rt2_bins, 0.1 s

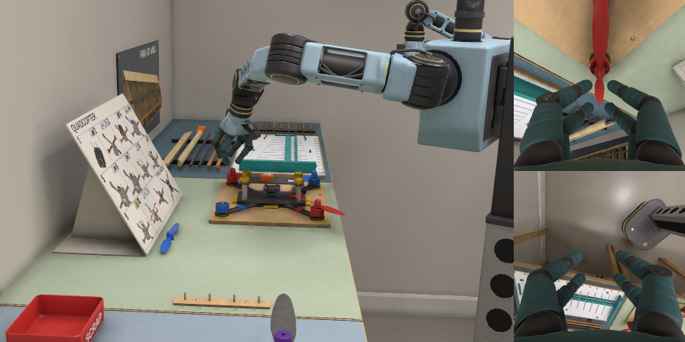R 326 -424 254, 0 0 -100, -70 71 0, 42, tips 19 -29 131, 19 29 131, -19 29 131, -19 -29 131. L 623 122 87, 32 -12 -94, 34 94 0, 19, tips 18 18 131, 19 -17 131, -19 -16 131, -19 16 131. Base. Camera -367 1554 509, 51 -82 -26, -84 -54 2

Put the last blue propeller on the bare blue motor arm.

0 128 128 128 128 128 128 159 128 128 128 128 128 128 128 128 128 128 128 128 128 128 128 128 128 128 203 128 128 128 128 128 128 128 128 128 128 128 128 128 128 128
